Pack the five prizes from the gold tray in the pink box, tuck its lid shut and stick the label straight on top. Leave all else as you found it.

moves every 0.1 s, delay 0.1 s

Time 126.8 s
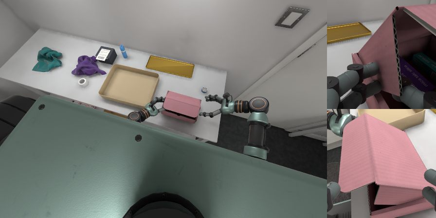C568 R556655318422558523542521588099t500442646i512558646m488557647e577623226 L501679335570534563567500426001t500510645i512490646m488493646e438622228 E517568

R464500517497491500500
R467504515498493499500
R476512508498496499500
R485519500499498500500 Lt500487494i500515493m500506498
R492523495499499500500
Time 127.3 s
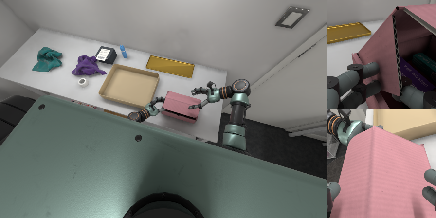C568 R541656326420560506527527592099t500442646i512558646m488557647e563622243 L502679335570534563567500425001t500510645i512490646m488493646e439622228 E517568

R497521493
R499517494
R499512495
R499507496
hold
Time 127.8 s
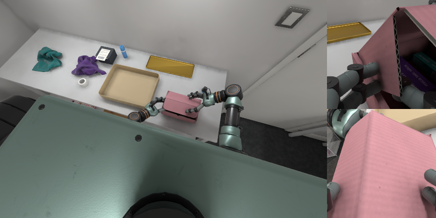C568 R538664325420559505526528592099t500441646i512558646m488557647e561622242 L501679335570534563567500425001t500510645i512490646m488493646e438622228 E517568

R500501498t500499499
Rm500501499
Lt500491497i500511496m500504499
L500503498t500497499i500503499m500501500
Lt500501500i500499500m500499500
Lt500502500i500498500m500498500
Rt500501501 Lt500503500i500496500m500497500
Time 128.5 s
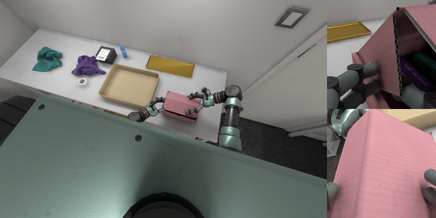C568 R538665324420560505526528592101t500440645i512558646m488558646e561622242 L501679334570534563566500425003t500511646i512489646m488492647e438622228 E517568

L501502498t500504500i500495500m500494500
Lt500511499i500488500m500487500
Li500492500
Rt500502500
Lt500502500
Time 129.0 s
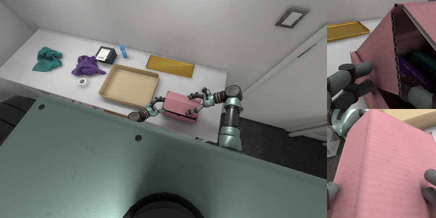C568 R538665324420560505526528592101t500440646i512558646m488558646e561622242 L502680334571534562566500425020t500519646i512481646m488484647e438622228 E517568

hold
L499501498
hold
L499501497
L498501494
L496501485
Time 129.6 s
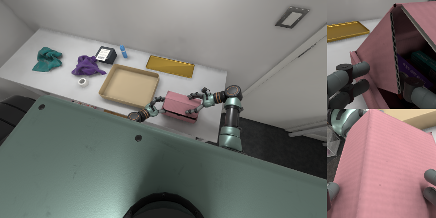C568 R538665324420560505526528592101t500441645i512558646m488559646e561622242 L501680334571534562566500424028t500523645i512478646m488478647e438622228 E517568

L492501476
L487500472
Rt500502501 L482499474
L478497484
L477496495
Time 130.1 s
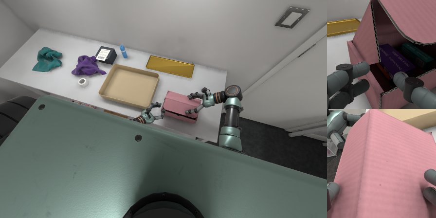C568 R538665324420560505526528592100t500441646i512558646m488559646e561622242 L495679323571535562566500425028t500523645i512478646m488478647e434618219 E517568

L485498499
hold
Rm500499501
hold
hold
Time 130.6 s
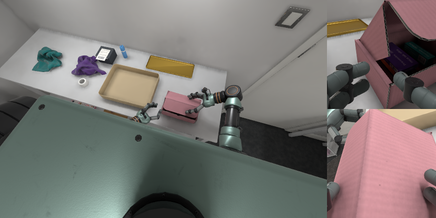C568 R538665324420560505526528592100t500441646i512558646m488558646e561622242 L490677322571534562566500424028t500523645i512478646m488478647e427616218 E517568

Rt500501500
L498503498
hold
Rt500501499
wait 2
R498501496506502499500t500501500i500494500m500495499 L500500497501502502500
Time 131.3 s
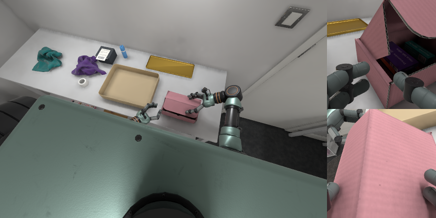C568 R538665324420560505526528592100t500441645i512558646m488558647e561622242 L490678322571534562566500425028t500523645i512478646m488478647e427616218 E517568

R498502493511504497500t500500501i500487501m500489500 L501498495503505505500
R498504492513504497500i500487500m500488500 L501497493505508508500
R499506494513502497500i500488500m500501500 L500497492505510510500
R499507497512500496500i500489500 L499497493505511511500
R499507498510500496500t500505500i500499500m500497500 L498498494505510512500
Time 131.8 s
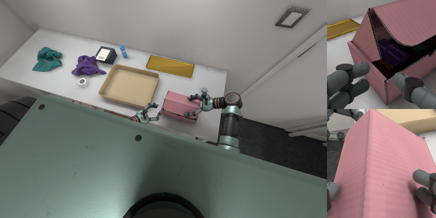C568 R538667323423561520531508595090t500440646i512543647m488551647e559625233 L491676320573540555555513417028t500523645i512478646m488478647e426616218 E517568

R499506499510500497500t500508500i500501500m500492500 L497498495505509512500
R499506498510500497500t500509501i500499500m500489500 L495498495505509512500
R500506498510500497500t500509501i500496500m500492500 L493499494505509513500
R500506498509500497500t500508500i500495500m500494500 L492500495505509514500
R500505499509501497500t500507500i500495500m500495500 L491499497505508514500
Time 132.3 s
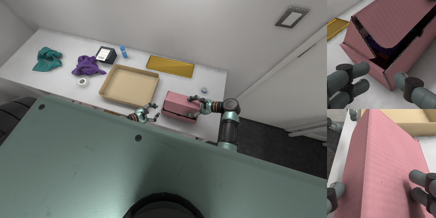C568 R538670323427561530531490595076t500448646i512539647m488543647e557626227 L488675317571552547535531412028t500523645i512478646m488478647e422614218 E517568

R500505500509501497500t500506500i500495500m500494500 L489499498505507514500
R500505500509500497500t500506500i500495500m500493500 L487499499505506514500
R500505499508500497500t500508499i500495499m500493499 L486498500505505515500
R500504500508500497500t500509499i500494499m500493499 L485497501506505515500
R500504500507500498500t500510499i500494499m500493499 L484497502506504515500
